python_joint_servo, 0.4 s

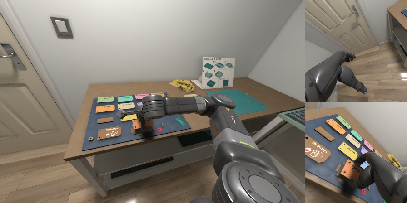R joints 86 62 -72 137 51 -100 86, 433 -251 64, 0 -4 -100, 94 -34 1, 53, tips 16 13 125, 24 81 125, 6 81 126, -10 43 56, -22 42 51. L joints 134 85 -79 105 92 -98 20, 404 450 289, 0 0 -100, -100 0 0, 96, tips 15 12 123, 21 -106 124, 4 -106 125, -13 -107 122, -28 -104 102. Torso joints 178. Base. Head -38 30. Camera 151 -54 471, 59 -53 -61, -60 -79 10
right.servo_j([1.503, 1.087, -1.260, 2.387, 0.898, -1.752, 1.503])
right.gripper.move(0.053)
right.move_thumb(0.016, 0.013, 0.125)
right.move_index(0.024, 0.081, 0.125)
right.move_middle(0.006, 0.081, 0.126)
right.move_ring(-0.010, 0.043, 0.056)
right.move_little(-0.022, 0.042, 0.051)
left.servo_j([2.339, 1.490, -1.379, 1.837, 1.606, -1.711, 0.350])
left.gripper.move(0.096)
left.move_thumb(0.015, 0.012, 0.123)
left.move_index(0.021, -0.106, 0.124)
left.move_middle(0.004, -0.106, 0.125)
left.move_ring(-0.013, -0.107, 0.122)
left.move_little(-0.028, -0.104, 0.102)
torso.move(0.178)
base.move(0.000, 0.000, 0.000)
head.move(-0.658, 0.527)

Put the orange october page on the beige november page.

right.servo_j([1.518, 1.094, -1.303, 2.389, 0.885, -1.729, 1.518])
right.gripper.move(0.038)
right.move_thumb(0.016, 0.031, 0.121)
right.move_index(0.023, 0.071, 0.124)
right.move_middle(0.006, 0.072, 0.124)
right.move_ring(-0.010, 0.042, 0.056)
right.move_little(-0.021, 0.041, 0.051)
left.servo_j([2.342, 1.488, -1.377, 1.835, 1.607, -1.714, 0.350])
torso.move(0.177)
